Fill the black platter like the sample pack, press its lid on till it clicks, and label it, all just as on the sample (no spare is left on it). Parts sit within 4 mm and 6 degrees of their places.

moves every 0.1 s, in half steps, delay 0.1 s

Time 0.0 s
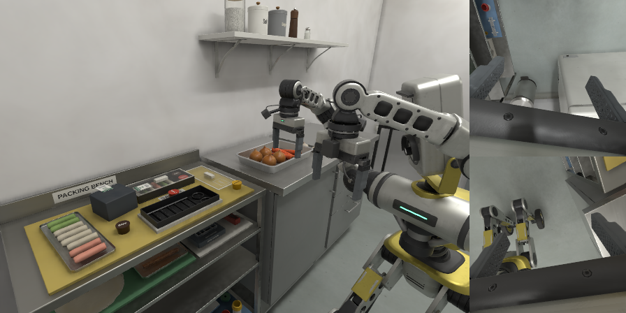C520 R546577468500600500452500588110e595549514 L560572390500600501548501412110e624545371

hold
R500498500 L500498500
R500490500e500490500 L500490500e500490500
R500480500e500478500 L500480500e500478500
R500472500e500470500 L500472500e500468500
R500464500e500464500 L500464500e500464500
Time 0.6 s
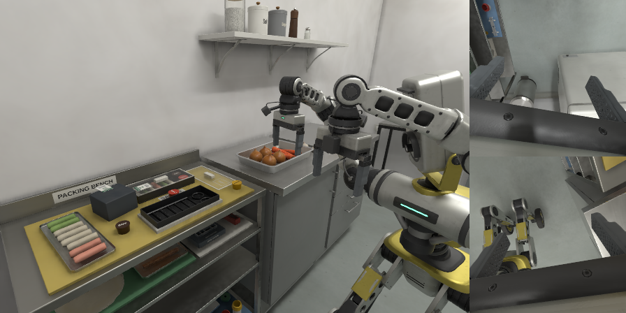C520 R546574468500600500452500588110e595546514 L560569390500600501548501412110e624543371

R500454500e500458497 L500456500e497462503
R500450500e500456497 L500450500e493464505
R500454500e500458497 L500454500e495464503
R500460500e500460500 L500460500e499462501
R500462500e500462500 L500460500e500462500
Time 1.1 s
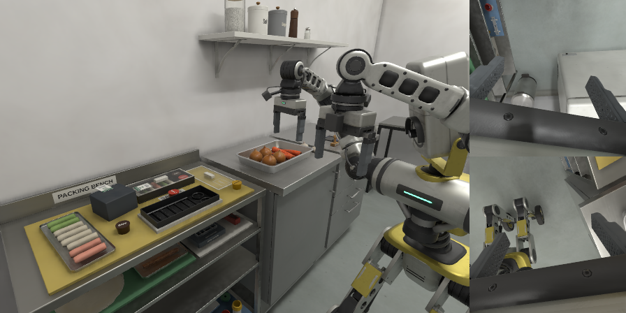C520 R546561468500600500452500588110e595535513 L560557390500600501548501412110e624533372

R500462500e499462501 L500462500e501460499
R500462500e500460500 L500462500e500460500
R500462500e500460500 L500462500e500460500
R500460500e500460500 L500460500e500462500
R500462500e499462501 L500462500e500460500
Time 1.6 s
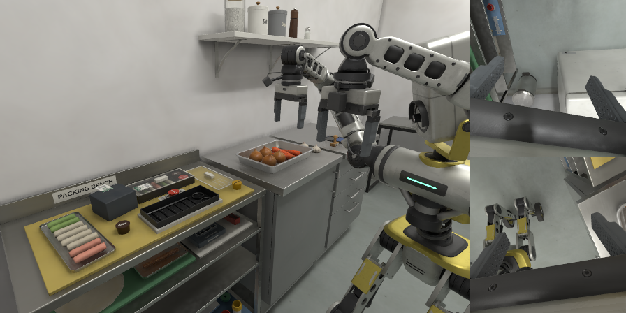C520 R546550468500600500452500588110e595524513 L560546390500600501548500412110e624522372

R500460500e500460500 L500460500e500462500
R500462500e500460500 L500460500e500462500
R500464500e499462501 L500464500e501460499
R500462500e499462501 L500464500e500460500
R500462500e500462500 L500462500e500460500
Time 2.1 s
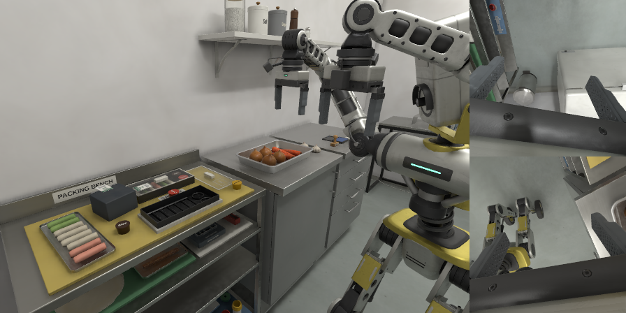C520 R546539468500600500452500588110e595513513 L560535390500600501548500412110e624511372

R500462500e500460500 L500462500e500462500
R500462500e500462500 L500462500e500462500
R500462500e500462500 L500462500e500462500
R500462500e500462500 L500462500e500462500
R500462500e500462500 L500460500e497462500
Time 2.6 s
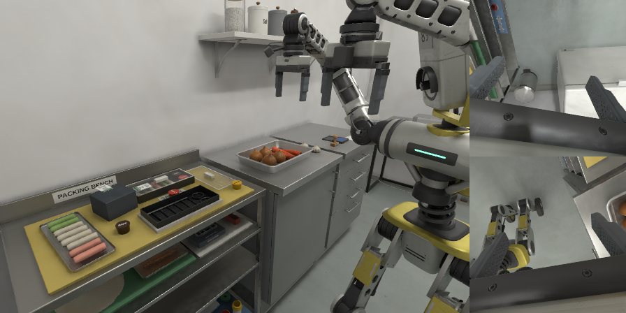C520 R546529468500600500452500588110e595502513 L560524390500600501548501412110e624500372

R500462500e500462500 L500462500e499462499
R500462500e500462500 L500464500e500462500
R500466500e500464503 L500466500e501460499
R500474500e500466506 L499474501e505456494
R500484500e500476506 L500484500e505468494
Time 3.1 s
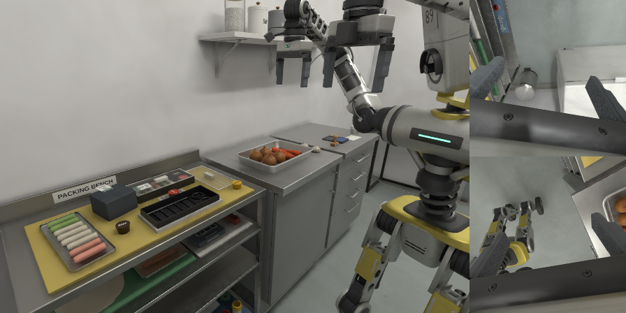C520 R546519468500600500452500588110e595492513 L560514390500600501548501412110e624489372

Le501488499
hold
hold
hold
B500500499
B500500489
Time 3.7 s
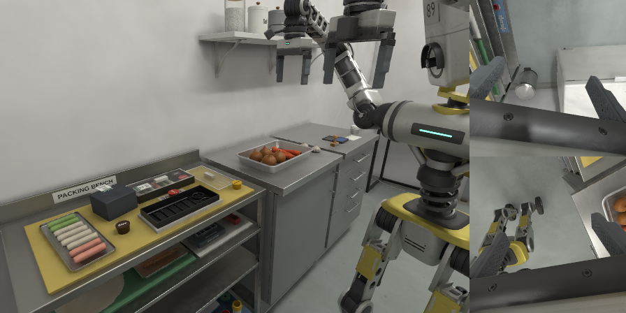C520 R546517468500600500452500588110e595489514 L560513390500600501548501412110e624485371

B500500472
R500500503 B500500456
R500500506 L499498504 B500500447
B500500447
B500500455
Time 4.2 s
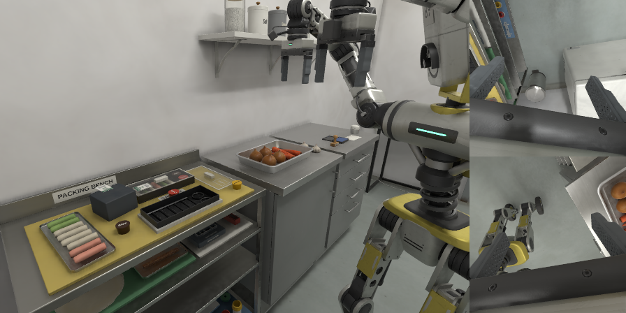C520 R552517481500600500463500593110e606489520 L557513402500600501537501407110e618485375

B500500471
L500500497
R498500496
hold
hold
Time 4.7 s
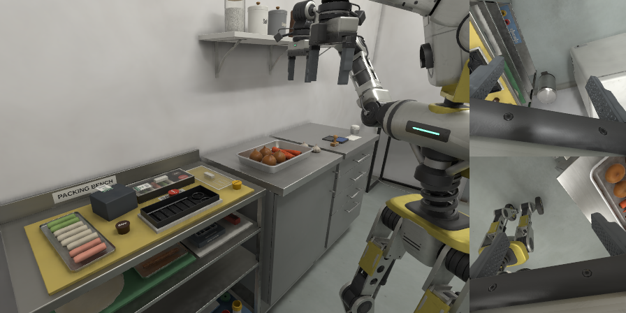C520 R557517490500600500472500596110e615489524 L555513411500600501528500404110e613485379

hold
hold
hold
hold
B505500500
B513500500
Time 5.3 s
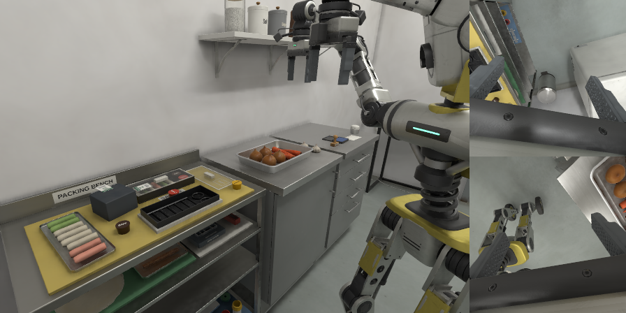C520 R557517490500600500472500596110e615489524 L555513411500600501528501404110e613485379

B521500500
B528500500
B534500500
B541500499
B547500499
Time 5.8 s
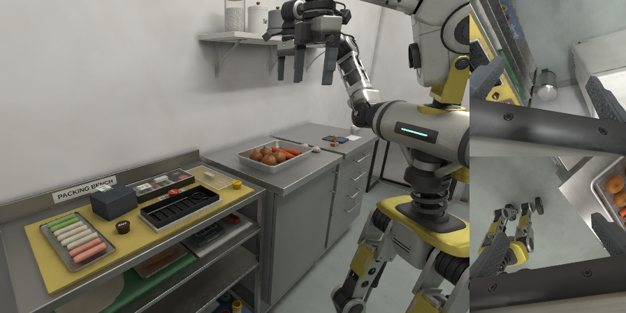C520 R546517486500600500472500596110e603489521 L543513407500600501528501404110e601485376

B552500500
B557500500
B561500500
B564500499
B567500499
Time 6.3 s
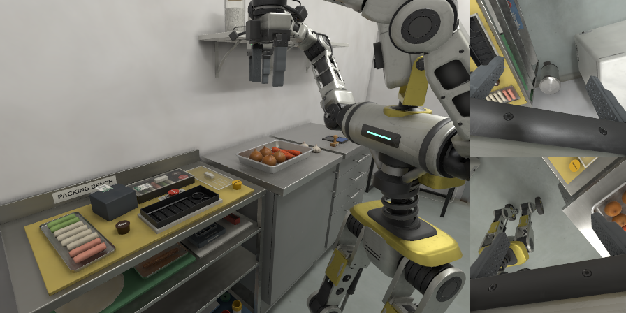C520 R517517478500600500472500596110e574489512 L514513399500600501528501404110e573485367

B569500499
B569500500
B569500500
B568500500
B567500499
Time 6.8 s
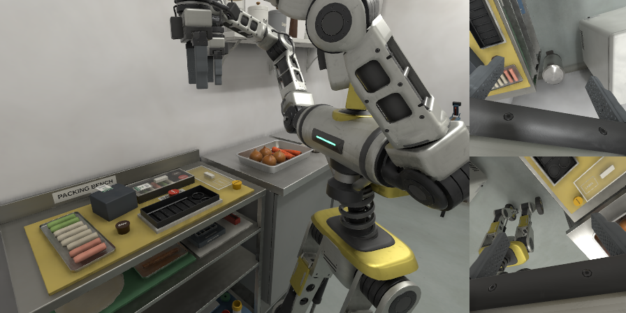C520 R480517468500600500472500596110e538489502 L477513388500600501528501404110e536485357

B564500499
B561500499
B556500500
B551500500
B546500500
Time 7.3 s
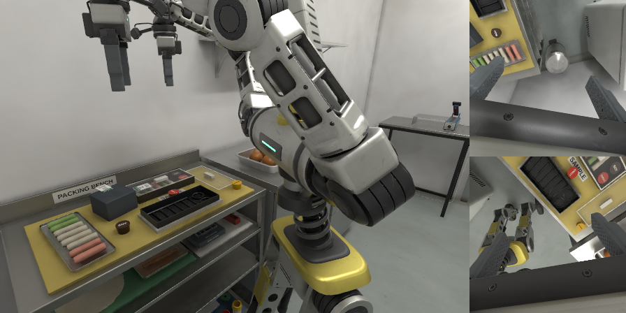C520 R446517458500600500473500596110e504489492 L443513379500600501527501404110e502485347

B541500500
B534500500
B527500499
B519500499
B512500500
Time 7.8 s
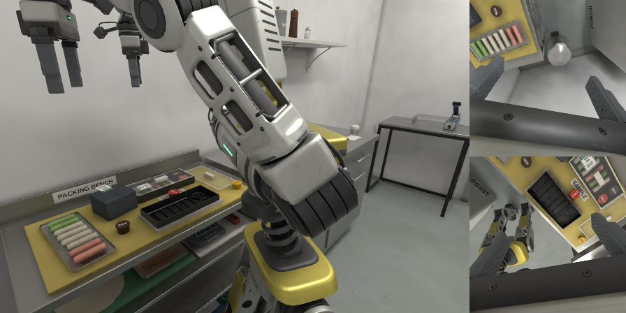C520 R426518452500600500473500596110e484489486 L423513373501600501527501404110e481485341

hold
hold
hold
hold
hold
